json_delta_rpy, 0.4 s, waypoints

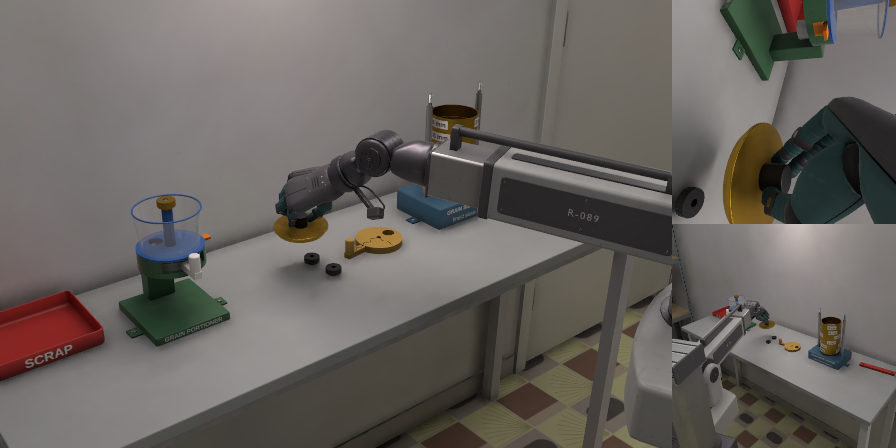R 765 21 118, 47 -45 -76, 69 72 0, 19, tips 15 31 121, 21 66 123, 4 65 123, -12 61 119, -27 62 108. Camera -3 1144 765, 47 -77 -44, -85 -52 0

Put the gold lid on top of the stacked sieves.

{"arm": {"position": {"x": -43.8, "y": -81.4, "z": 45.4}, "rotation": {"roll": -0.1, "pitch": -0.4, "yaw": -15.7}, "grip": 0.04, "thumb": {"thumb_x": 2.1, "thumb_y": 18.4, "thumb_z": -6.5}, "index": {"index_x": -1.2, "index_y": -13.8, "index_z": -3.1}, "middle": {"middle_x": 0.3, "middle_y": -5.5, "middle_z": -2.0}, "ring": {"ring_x": 0.0, "ring_y": 0.4, "ring_z": 0.0}, "little": {"little_x": 0.2, "little_y": 0.8, "little_z": 0.0}}}
